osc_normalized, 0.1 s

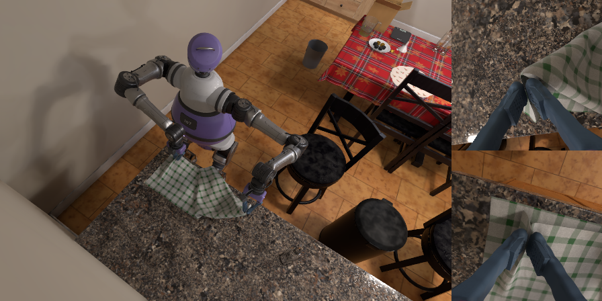R 396 105 48, 0 0 -100, -1 100 0, 2. L 471 551 146, 42 8 -91, 2 -100 -7, 2. Camera 927 593 1249, -50 -21 -84, -54 84 11

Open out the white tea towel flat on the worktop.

[0.084, 0.051, 0.043, 0.000, 0.000, 0.069, 1.00, 0.000, 0.000, 0.000, 0.000, 0.000, 0.000, 1.00]
